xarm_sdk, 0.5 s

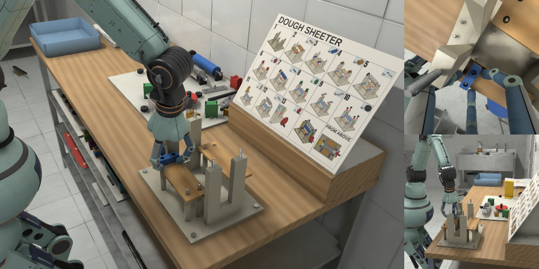R 331 -345 112, 1 14 -99, 0 -99 -14, 41, tips 0 -28 146, 25 14 147, -25 14 146. Base. Camera 13 -978 660, 46 69 -56, 84 -54 2
arm.set_servo_cartesian([331.4, -345.0, 112.0, -172.1, -0.7, -0.3])
arm.set_gripper_position(246)
arm.move_thumb(0.0, -28.3, 146.3)
arm.move_index(24.8, 14.0, 146.5)
arm.move_middle(-25.1, 14.2, 146.3)
base.move(0.0, 0.0, 0.0)

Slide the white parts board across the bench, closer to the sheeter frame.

arm.set_servo_cartesian([327.3, -339.6, 188.9, -173.1, -1.9, 0.4])
arm.set_gripper_position(245)
arm.move_thumb(0.0, -28.4, 146.3)
arm.move_index(23.9, 14.1, 146.5)
arm.move_middle(-24.8, 14.4, 146.7)
base.move(-0.1, 0.0, 0.0)
